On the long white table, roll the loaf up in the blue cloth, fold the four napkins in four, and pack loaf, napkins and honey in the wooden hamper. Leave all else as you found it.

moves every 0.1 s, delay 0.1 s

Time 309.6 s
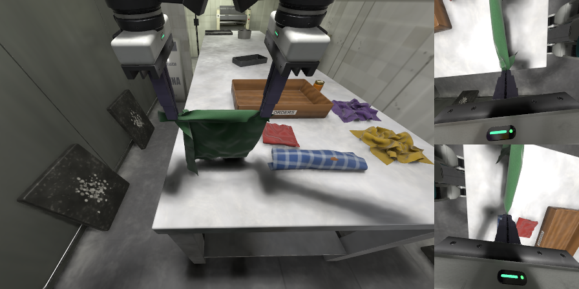C546 R532553328500599516499484599002e598510290 L476554326500599515502515401002e410505286 E500545

R503486482501500500500e506485487 L498486481501500500500
R503488481501500499500 L498488481
R503490479 L499491479500500501500e496491491
R503493478 L499494478e497491491
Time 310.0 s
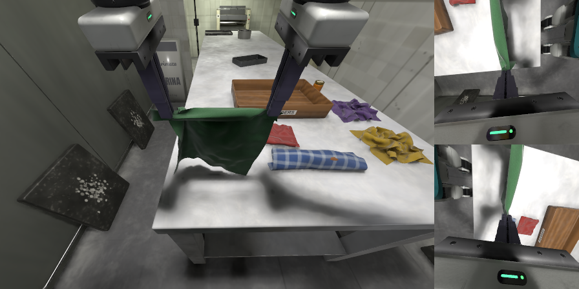C546 R532547319500598518499482598002e601504285 L476548318501598517502517402002e408502283 E500545

R503494477 L499495477
R502494477 L498494477
R502494477 L498494477
R502495479 L498495478
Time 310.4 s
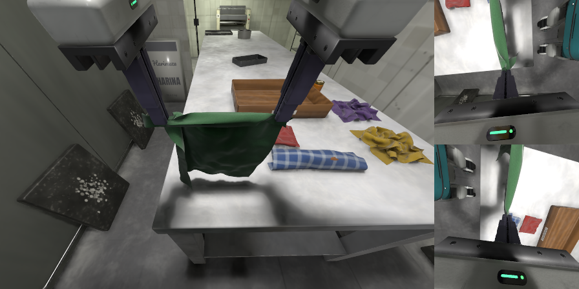C546 R533544309500598518498482598002e603501282 L477545308500598518502518402002e406499279 E500545

R502496487 L498498486
R502499496 L498500496
hold
hold
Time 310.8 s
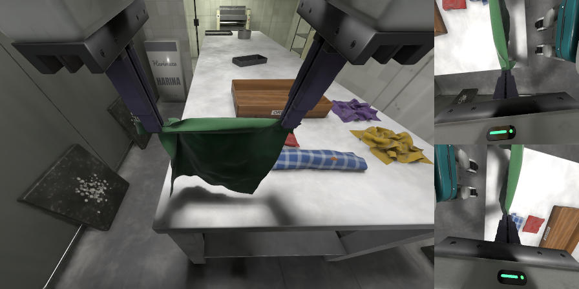C545 R533542303500598518498482598002e604500281 L477544302500598518502518402002e405497278 E500545

R502500500
hold
hold
hold
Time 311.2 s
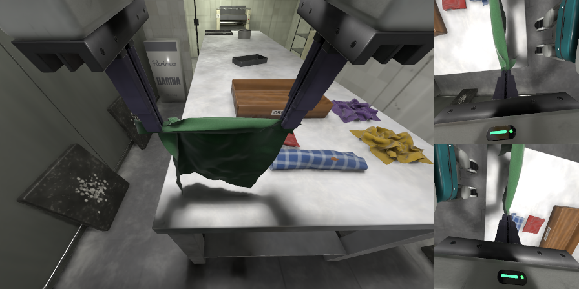C546 R533542303500598518498482598002e604500281 L477543302500598517502517402002e405497278 E500545

hold
hold
hold
hold
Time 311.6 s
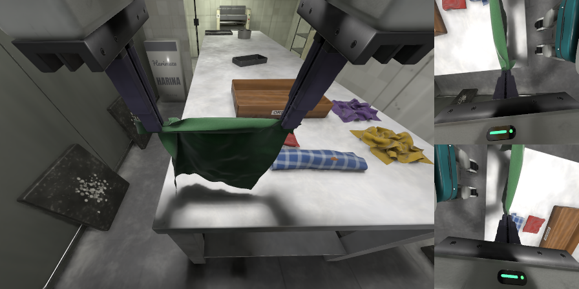C546 R533542303500598518498482598002e604500281 L477543302500598517502517402002e405497277 E500545

hold
hold
hold
hold
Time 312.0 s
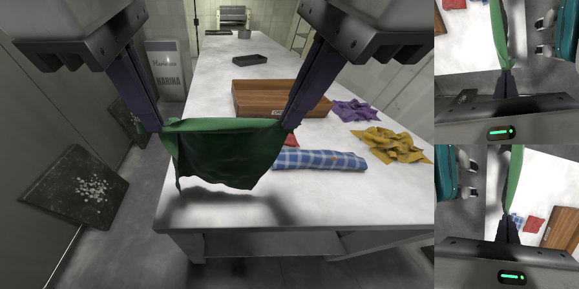C546 R533542303500598518498482598002e604500280 L477543302500598517502517402002e405497277 E500545

hold
hold
hold
hold
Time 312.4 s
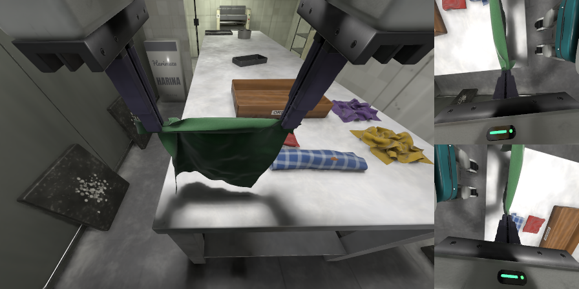C546 R533542303500598518498482598002e604500280 L477543302500598517502517402002e405497277 E500545

hold
hold
hold
R501500496500500500500 L499500496500504501500
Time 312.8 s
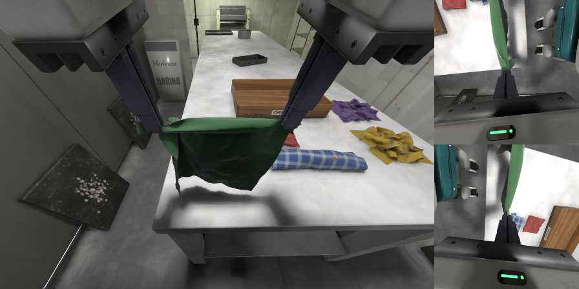C546 R533542303500598518498482598002e604500280 L477543302500598517502517402002e405497277 E500545

R499500492 L499500492500508501500
R499499490 L498500490500509501500
R498499490 L498500490500509501500
R498499490 L499500490500509501500e498498497
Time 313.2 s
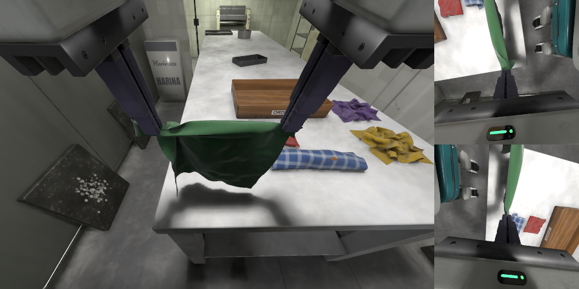C546 R533542300499598518498482598002e604500280 L477543299502598518493518402002e404498277 E500545

R498500491 L500500491499509502500
R499500495 L500500495
hold
R500500500 L500500500500501500500
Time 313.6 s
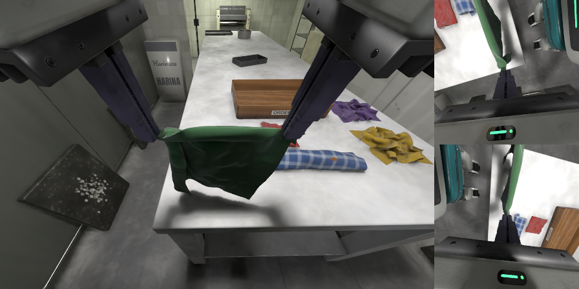C546 R532542297500598518499482598002e604499279 L477543296502599517482517403002e403498277 E500545

hold
hold
hold
hold
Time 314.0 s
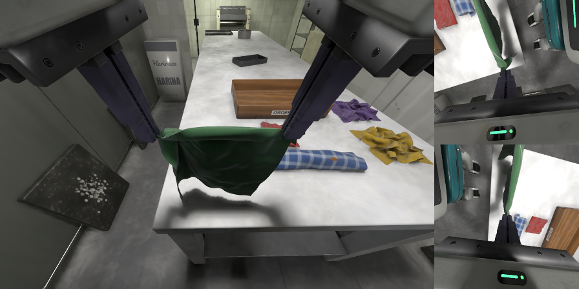C546 R532542297500598518498482598002e604499279 L477543296503599517481517403002e403498276 E500545

hold
hold
hold
hold
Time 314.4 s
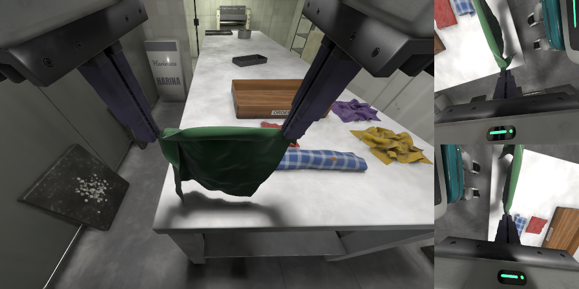C546 R532542297500598517498482598002e604499279 L477543296503599517481517403002e403498276 E500545

hold
hold
hold
hold
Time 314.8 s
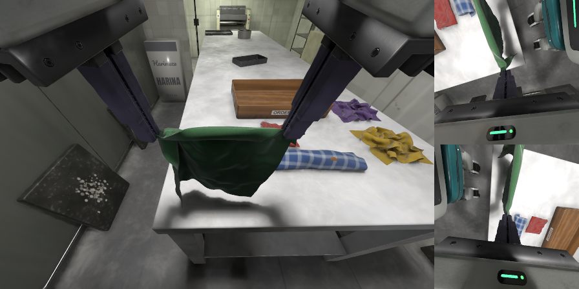C546 R532542297500598517498483598002e604499279 L477543296503599517481517403002e403498276 E500545

hold
hold
hold
hold
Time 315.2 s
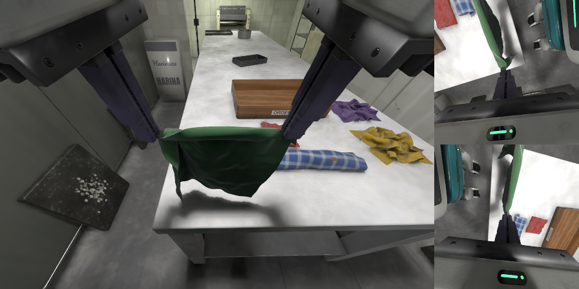C546 R532542297500598517498483598002e604499279 L477543296503599517481517403002e403498276 E500545

hold
hold
hold
hold
R499500500 L499501500500499500500
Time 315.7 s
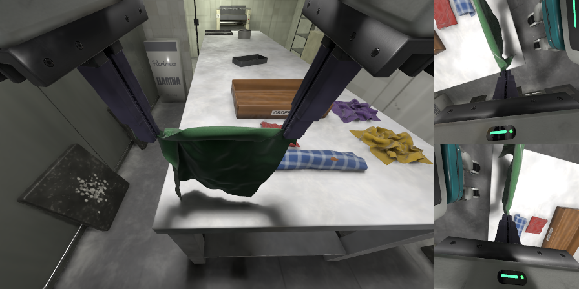C546 R532542297500598517498483598002e604499279 L477543296503599517481517403002e403498276 E500545

R495501502 L495502502500497500500
R490502504e492495502 L490503504500496500500
R487502505 L487504504500495500500
R487502504 L487504504500495500500
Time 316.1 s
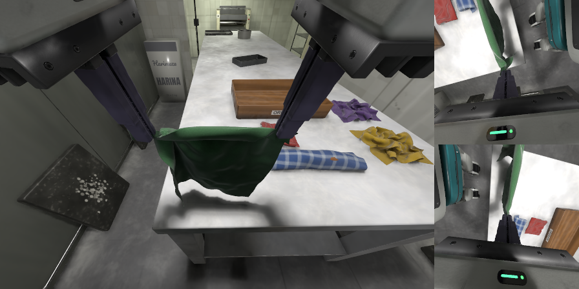C546 R529543298500599517498483598002e602498280 L474544297502599517486517403002e402499276 E500545

R488503504 L488503504500495500500
R488502505 L489503505500495500500
R488502505 L488504505501494501500
R488502504 L488504504501494501500
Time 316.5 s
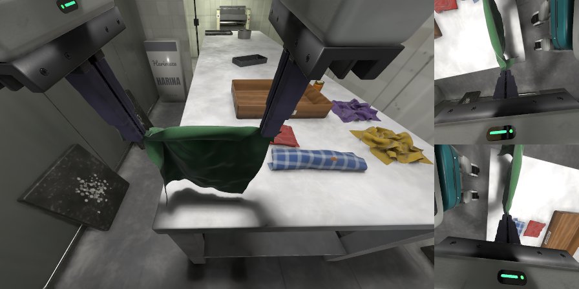C546 R523544300500598517498483598002e597497282 L469546299501599517494517402002e398501274 E500545

R488502504 L488503504500495500500
R488503504 L489504504500495500500
R493505504 L493507504
R498507503 L498511504
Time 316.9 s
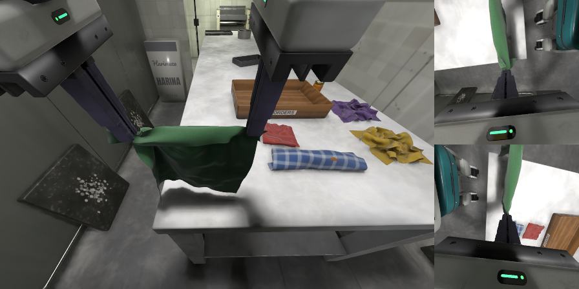C546 R518545301500598517498483598002e592496285 L464548300499598518501518402002e395503273 E500545

R501508503 L501513503
R501508504 L501513503
R502508504 L502511503e499502500
R505508504 L504510504e501501502
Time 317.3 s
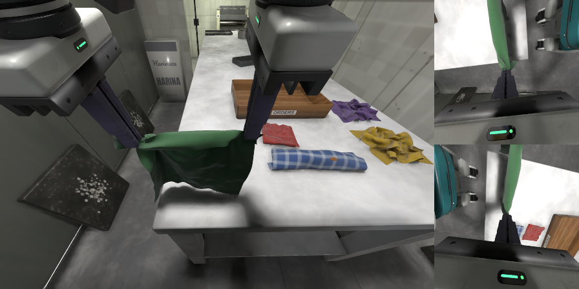C546 R518548303500598517498483598002e592498286 L464553302499598518501518402002e394506274 E500545

R508508504 L508509504e504500505
R510508504 L510508505
R511507504 L510507505
R510506505 L510506505
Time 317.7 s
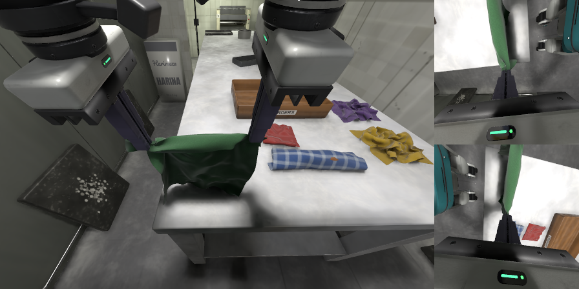C546 R522552305500598517498483598002e595500286 L467557304499598518501518402002e396505276 E500545

R510506505e509504497 L510505505
R511506505e510503496 L511504505
R511506506 L511504505
R511506506 L510505506
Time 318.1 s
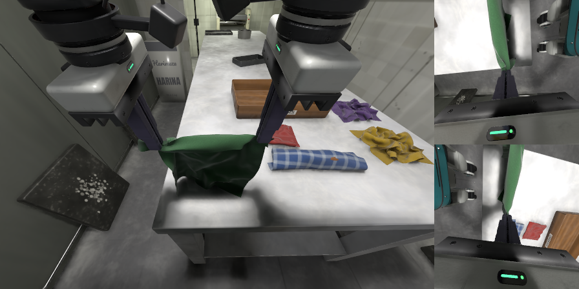C546 R526555307500598517499483598002e599502285 L472559306499598518501518402002e400505279 E500545

R510506506 L509505507
R510506506 L509505507
R509506507 L509505507
R508507508 L508505508
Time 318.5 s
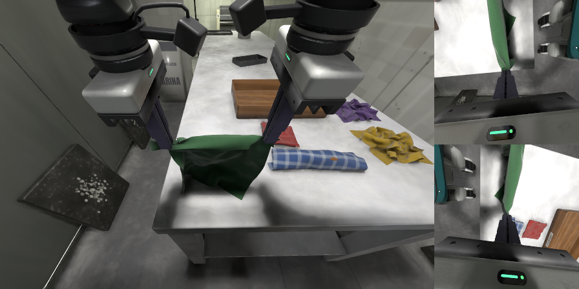C546 R531557310500598517498483598002e603505285 L476561309499598518501518402002e403505282 E500545

R507507509 L507506508
R507507509 L507506508
R507507508 L507506508
R507507507 L507506508
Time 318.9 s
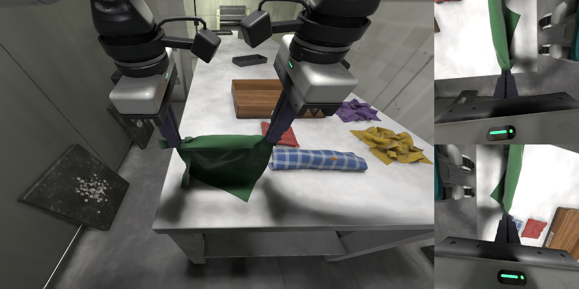C546 R534561314500598517499483598002e606508285 L480564313499598518501518402002e407506285 E500545

R505504505 L504504505
hold
hold
hold
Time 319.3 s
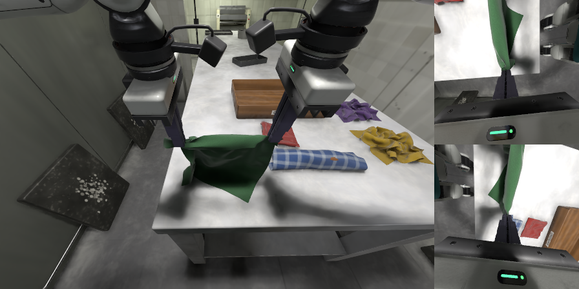C546 R535562315500598517499483598002e607510285 L481565314499598518501518402002e409507286 E500545

hold
hold
hold
hold
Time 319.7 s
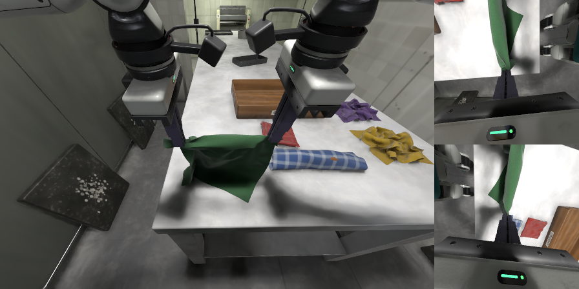C546 R535562315500598518499482598002e607510285 L481565314499598518501518402002e408507286 E500545

hold
hold
hold
hold
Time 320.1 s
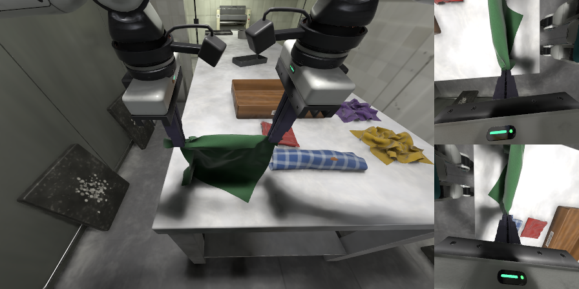C546 R535562315500598518498482598002e607510285 L481565314499598518501518402002e408507286 E500545

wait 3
R500505506 L500504506
R500509513 L500509511500500499500
R500511516 L500511513
R499510515 L499511513e501503502
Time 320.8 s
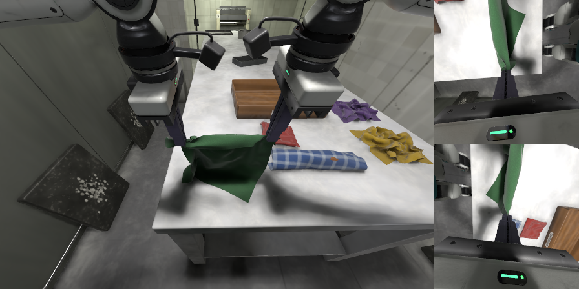C546 R535565319500599517498483599002e607511286 L481568317500598517501517402002e408508287 E500545

R499510515500499500500 L500510513
R500510515 L500510513
R500510515 L500511513500499500500
R500510515e497502503 L500511513
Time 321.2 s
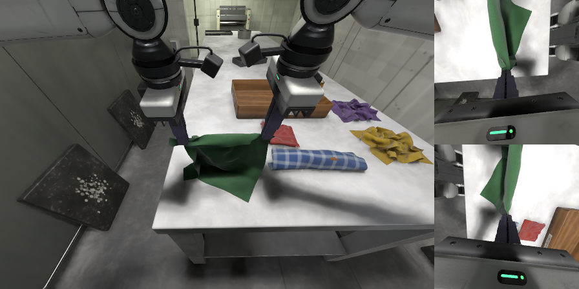C546 R535569326500599517498483599002e605514288 L481572323500598517502517402002e409510289 E500545

R500510514 L500511512
R500510514 L500511512
R500511514 L500511513
R500512514 L499511513
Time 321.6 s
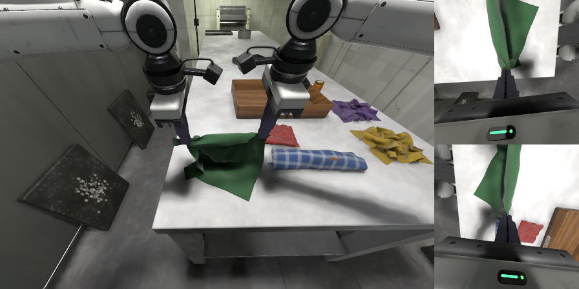C546 R535574332500599517498483599002e604516290 L481577329500599517502517402002e410513291 E500545

R500512513 L499512512
R500512513 L500512512
R500511514 L500512512
R500511514 L500512513
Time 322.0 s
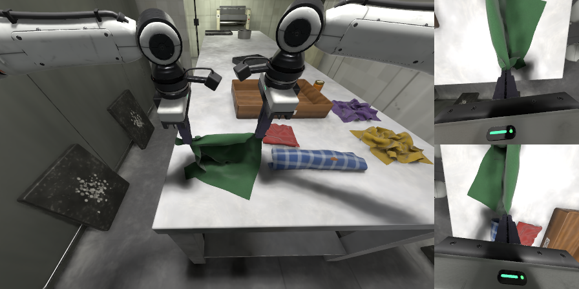C546 R535579338500599517498483599002e602519292 L481583334500599517502517402002e411516293 E500545

R500512513 L500511513
R500512513 L500511512
R500511513 L500511512
R500511514 L499512513
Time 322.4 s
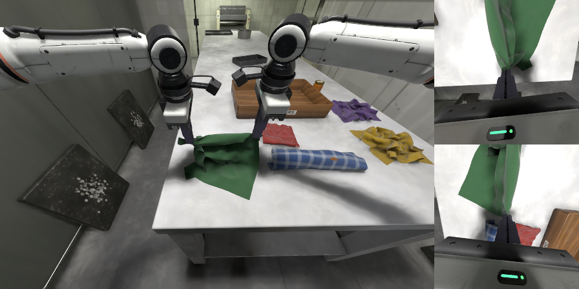C546 R535584344500599517498483599002e600522294 L480588340500599517502517402002e413520295 E500545

R500512514 L499512513e504504503
R500512514 L500512512
R500510514 L500510513
R500509514 L499509514
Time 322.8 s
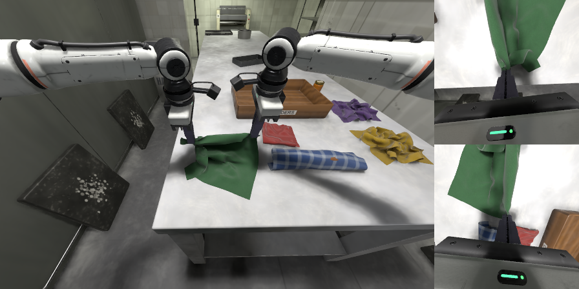C546 R534589350500599517498483599002e597525296 L480593345500599517502517401002e415522296 E500545

R500507516e492501504 L499507515
R500505516 L500505515
R500502510 L500503510
hold
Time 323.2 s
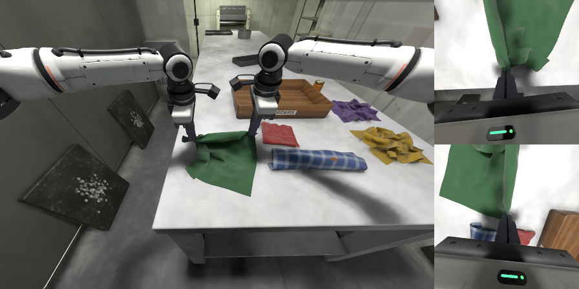C546 R534592356500599516498484599002e594526298 L480596351500599517502517401002e418525298 E500545

hold
hold
R499505504 L499505505
R498510508 L498510509
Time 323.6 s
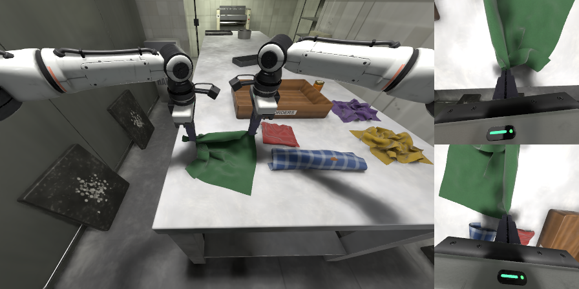C546 R534592357500599517498483599002e594526298 L480596352500598518502518402002e418525298 E500545

R497513509 L497513511
R497512509 L497513511
R497512509501500500500 L498512510
R498512509 L498512510
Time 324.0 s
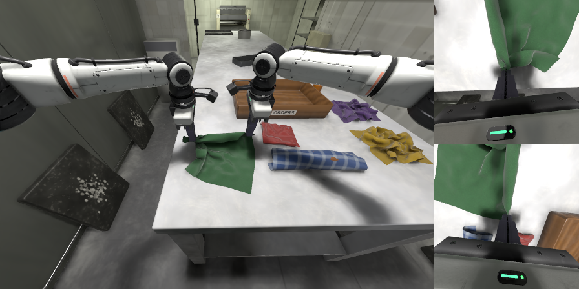C546 R533598361500599517498483599002e591529300 L479601357500599517502517401002e420528299 E500545

R497512509 L497512510
R496512509 L497512508
R497513510 L497512507
R498512509 L497511506e502503501
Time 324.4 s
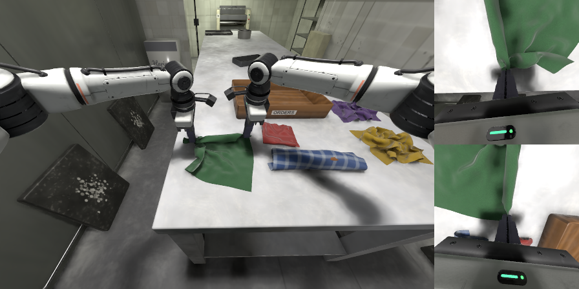C546 R531603365500599517498483599002e587532302 L478607361500599517502517401002e421532300 E500545

R499507505 L498507504
R499502502
hold
hold
hold
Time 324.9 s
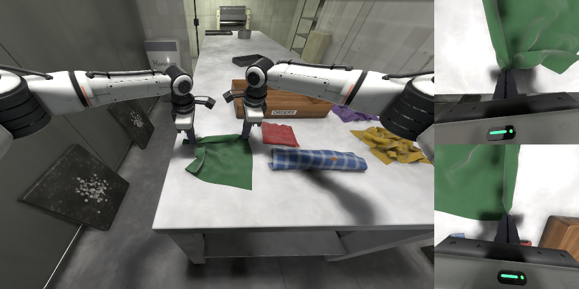C546 R531606367500598517498483598002e585534303 L477609362500598517502517402002e422533301 E500545

L500500500500501500528
L500499499500501500531
L499495499
L497489500500500500531
L497486500
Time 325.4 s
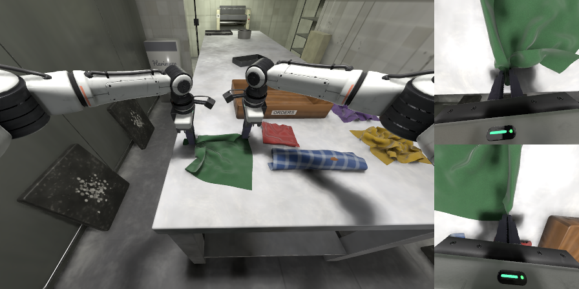C546 R531606367500598517498483598002e585534303 L477608362500598517501517402026e421532300 E500545

L497486499
L493486495499500501500
L489485491497500501500
L487484489497500500500
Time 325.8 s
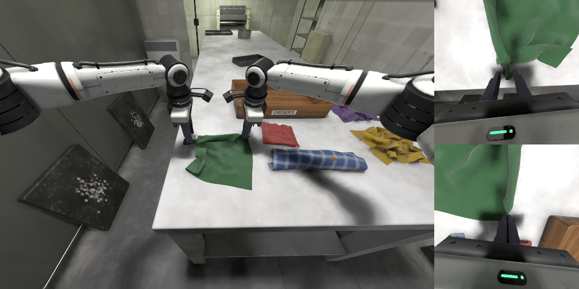C546 R531606367500598517498483598002e585534303 L475602361500599517501517401036e419530299 E500545

L487485488497500500500
L487485489497500500500
L488485489497500500500
L488485489497500500500e490490493
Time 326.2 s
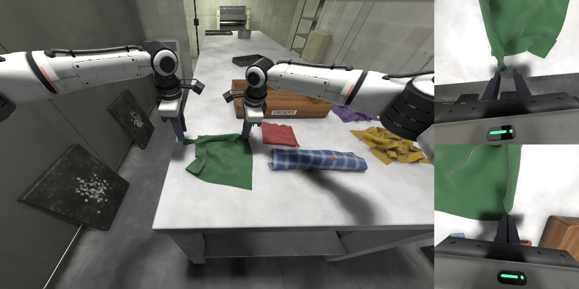C546 R531606367499598517498483598002e585534303 L469595356500599513501513401036e414527297 E500545

L488486489497500500500
L492491493
hold
L500500500499500500500
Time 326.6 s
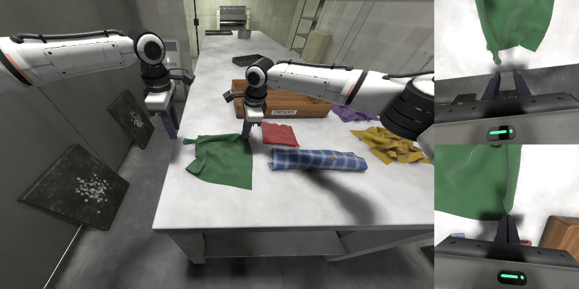C546 R531606367500598517498483598002e585534303 L465590352500600510501510400036e410523294 E500545

hold
hold
L505503502499493500503
L509505503499486500504
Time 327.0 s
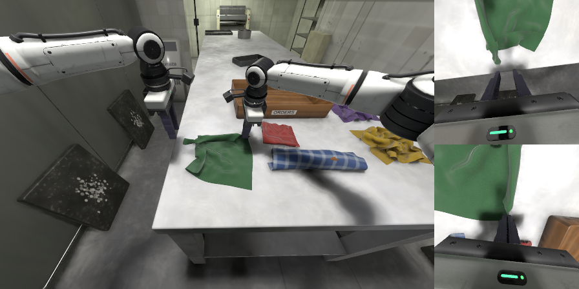C546 R531606367500598517498483598002e585534303 L464589352500600509501509400036e410523294 E500545

L510507503498483500500
L510507503498483499506
L510507503498483499500
L510506503499483499500
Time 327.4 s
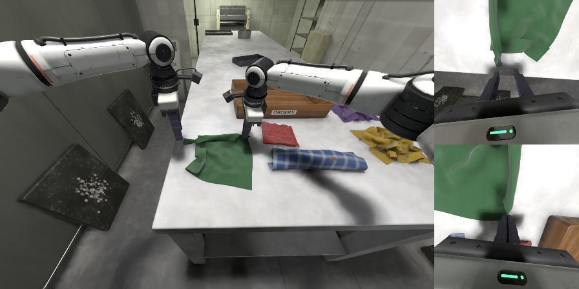C546 R531606367500598517498483598002e585534303 L469592353499600506525506403042e415525297 E500545

L511506504499483499500
L510506504498484499504e513500504
L510506503498484499500
L510506503499483500500
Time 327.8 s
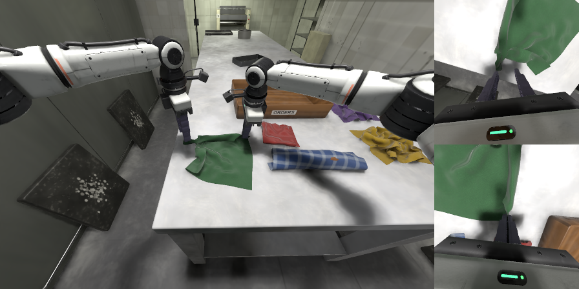C546 R531606367500598517498483598002e585534303 L473595354499600503549503413046e421526299 E500545

L511507503499483500500
L511507503499484499500
L509511503499484499500
L507515503499484499503
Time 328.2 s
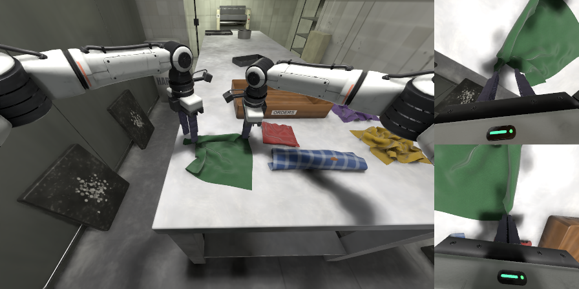C546 R531606367500598517498483598002e585534303 L478598356499600500569501428046e426527301 E500545

L505518502500486500500
L504519501501489500500
L502520500500494500500e502506501
L500518500500498500500
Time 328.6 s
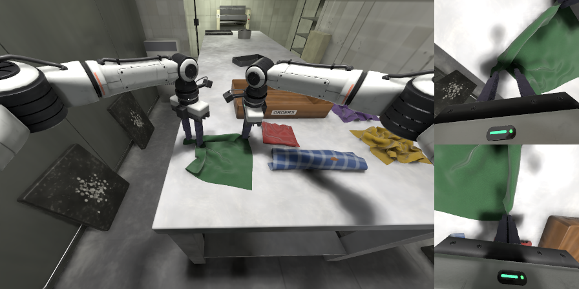C546 R531606367500598517498483598002e585534303 L480605357500600500583500444049e429531302 E500545

L500511500500500500497
L500504500
hold
L500499500500500500496
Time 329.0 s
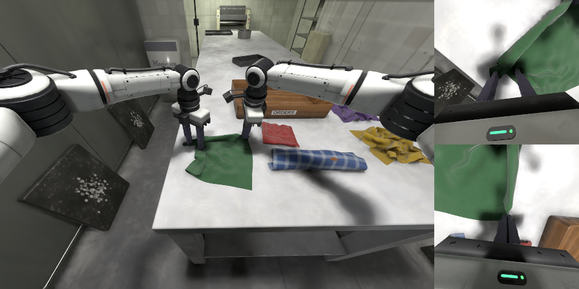C546 R531606367500598517498483598002e585534303 L481611357500600499584500446049e430533303 E500545

L500500500500500500509
L500500500
hold
hold
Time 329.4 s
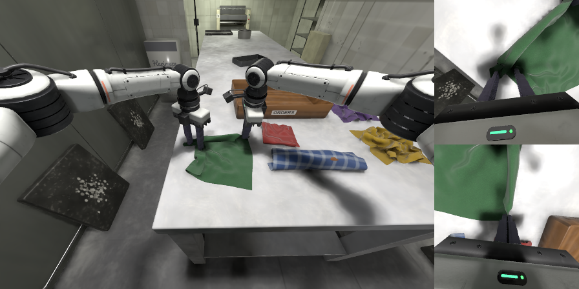C546 R531606367500598517498483598002e585534303 L481611357500600499584500446045e430533303 E500545

L500501500
L500503500
L500505500
L500505500
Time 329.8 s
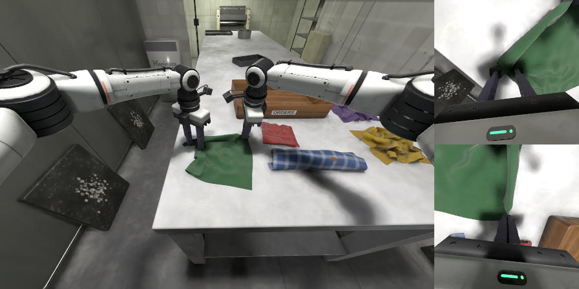C546 R531606367500598517498483598002e585534303 L481611357500600499584500446048e430534303 E500545

L500505500
L500505500
L500506500500500500500
hold
L499507500
hold
